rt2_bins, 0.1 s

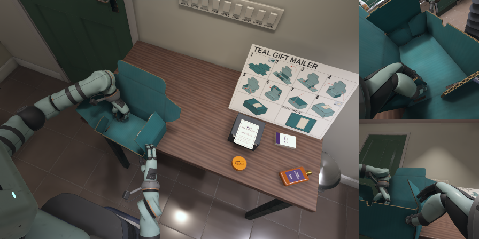R 422 -96 881, 64 66 -40, 66 -21 72, 48, tips 13 8 105, 17 69 105, 3 67 105. L 543 95 815, -24 25 -94, -10 95 28, 0, tips 16 -33 103, 17 -43 103, 5 -42 102. Base. Camera 176 -321 1686, 47 17 -87, 37 -93 2

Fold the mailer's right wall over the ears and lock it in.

0 129 128 129 126 125 132 76 128 128 128 128 128 128 128 128 128 128 128 128 128 128 128 255 128 128 128 128 128 128 128 128 128 128 128 128
